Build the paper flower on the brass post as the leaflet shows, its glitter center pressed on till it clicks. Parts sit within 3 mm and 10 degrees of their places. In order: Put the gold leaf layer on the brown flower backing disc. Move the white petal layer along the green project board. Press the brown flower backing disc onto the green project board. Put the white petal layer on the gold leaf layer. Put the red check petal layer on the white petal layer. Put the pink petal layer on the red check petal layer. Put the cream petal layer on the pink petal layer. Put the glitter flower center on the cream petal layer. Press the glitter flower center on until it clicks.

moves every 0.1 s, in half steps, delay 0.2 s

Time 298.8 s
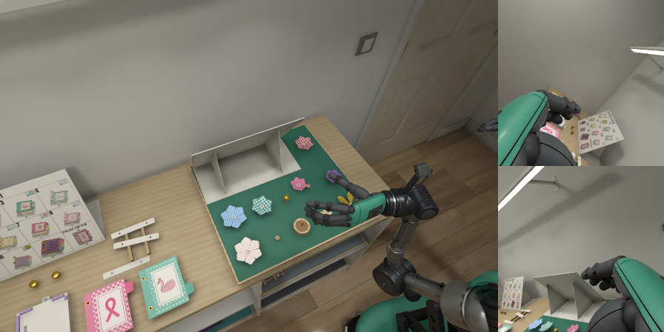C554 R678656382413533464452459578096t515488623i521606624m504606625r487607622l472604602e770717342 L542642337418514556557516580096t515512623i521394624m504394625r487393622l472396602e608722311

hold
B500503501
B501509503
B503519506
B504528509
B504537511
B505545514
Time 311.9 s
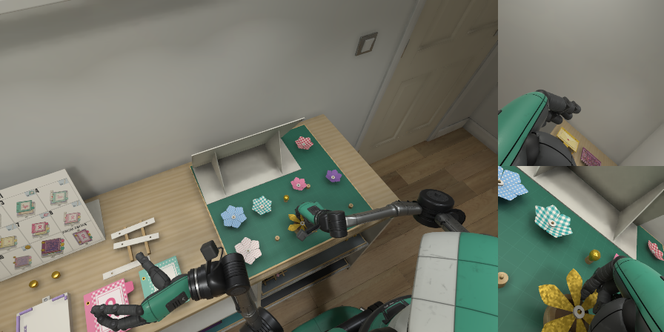C554 R546734358495600499459499591026t515518624i515574625m506543570r490541563l479540557e640697354 L437642285408514537539516590096t515512623i521394624m504394625r487393622l472396602e507721273

Rt500498501i500502501m500500501
Rt500489501i500511501m500500502r500500502l500500501
Rt500484500i500517500l500499502
Rt500485499i500516499m500500503l500499502
Rt500489499i500508499r500500502
Rt501493499l500500501
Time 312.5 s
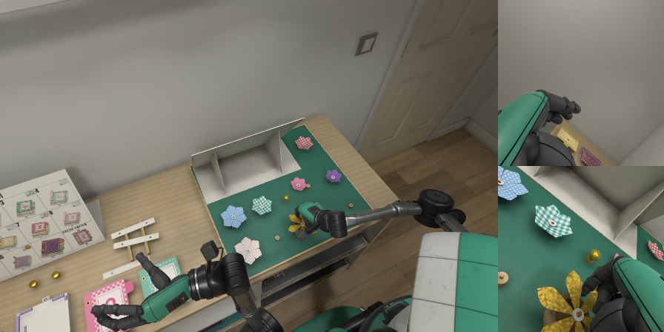C554 R546734358495600499459499591045t515506625i515588626m506543572r490541564l479539558e640697354 L437642285408514537539516590096t515512623i521394624m504394625r487393622l472396602e507721273

hold
Rt500499500i500502500
R500498500t500499500i501504500
R500494500t500500501
R500484500i500502500
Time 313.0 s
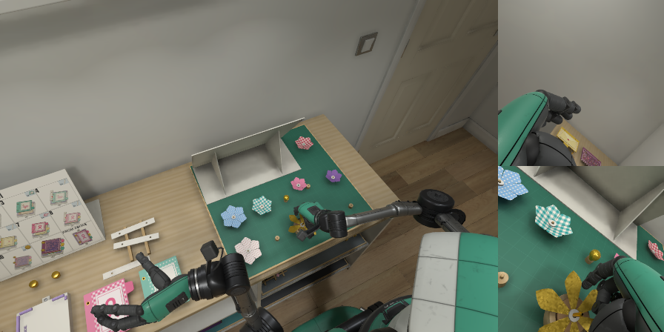C554 R546734358495600499459499591056t515497624i515594625m506543574r490540566l479539560e640697354 L437642285408514537539516590096t515512623i521394624m504394625r487393622l472396602e507721273

R500474497e496480511
R500472497e497472512
R497476500t500498500i500502500e497472512
R486474495496498505500
R472474489493494510500t500498500i500502500
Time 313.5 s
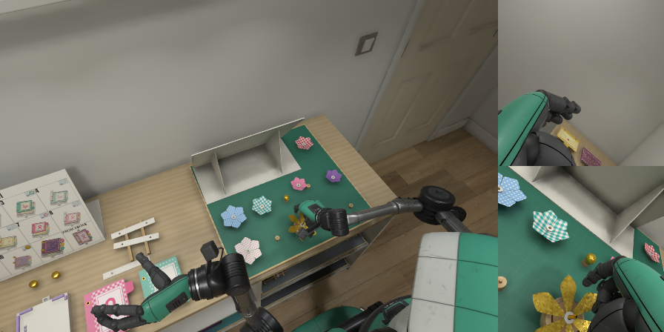C554 R546729357495600499459499591058t515497625i515597625m506543574r490540566l479539560e640693356 L437642285408514537539516590096t515512623i521394624m504394625r487393622l472396602e506721273

R448480481489488518500t500497500i500502500
R431492475485484524500i500502500
R420500470482484526500
R417502470480482527500
R416504468482482529500
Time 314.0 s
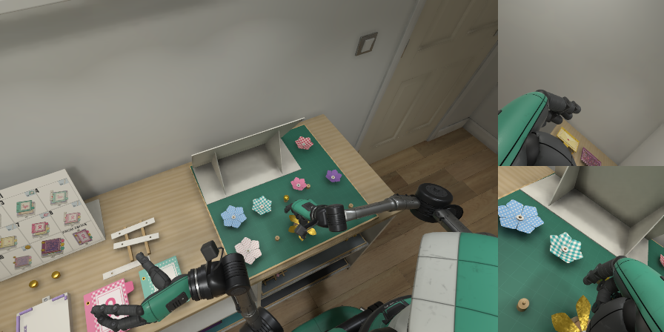C554 R533725353482598489451500587065t515492624i515601625m506543574r490540566l479539560e634694355 L437642285408514537539516590096t515512623i521394624m504394625r487393622l472396602e506722273

R416504468481482532500
R419502469482482529500e470532477
R424502472482484526500
R442502479487488522500
R462502486492494516500
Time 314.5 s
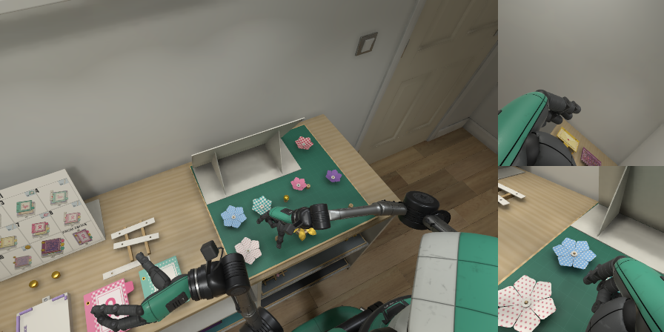C554 R511725344463588469437501578065t515492624i515601625m506543574r490540566l479539560e626700351 L437642285408514537539516590096t515512623i521394624m504394625r487393622l472396602e507721273

R482502493496496508500
hold
hold
hold
R498506497
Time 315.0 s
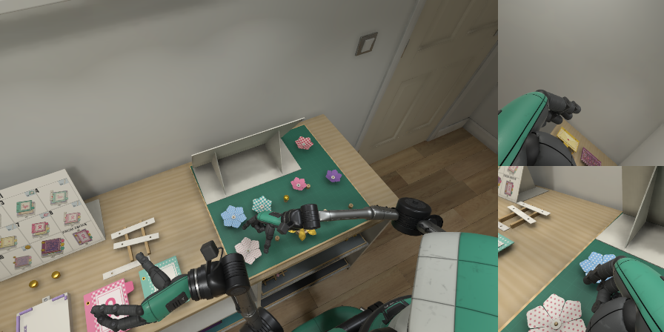C554 R504725342457582462433499575065t515492624i515601625m506543574r490540566l479539560e624702349 L437642285408514537539516590096t515512623i521394624m504394625r487393622l472396602e507721273

R491514492
R482528483498500501500
R477536480498500504500
R478540481
R485534484
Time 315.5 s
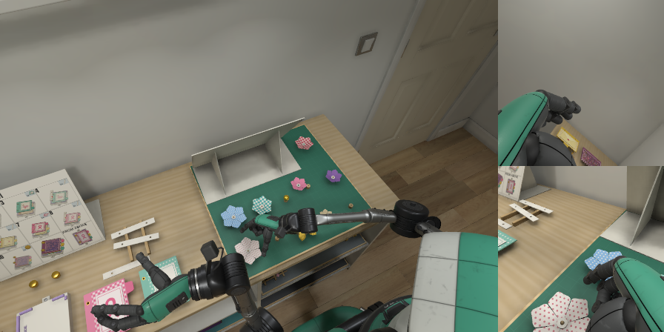C554 R501730339456581462433499575065t515492624i515601625m506543574r490540566l479539560e622704347 L437642285408514537539516590096t515512623i521394624m504394625r487393622l472396602e507721273

R491528492498502501500
R496522495t500502500i500496500
R500516500t500508500i500490500
R500508500t500511500i500494500
Ri500495500
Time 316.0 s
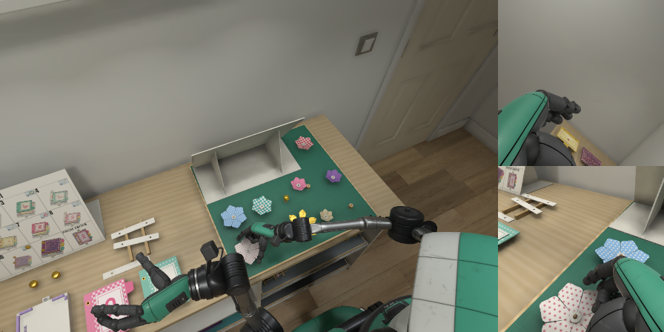C554 R498737337455580461434499575059t515496625i515596625m506543574r490540566l479539560e620707344 L437642285408514537539516590096t515512623i521394624m504394625r487393622l472396602e507721273

Rt500503499i500497500
Rt500501500
Ri500497500m500500498r500500498l500500498
Rt500505501i500495501m500500497r500500497
hold
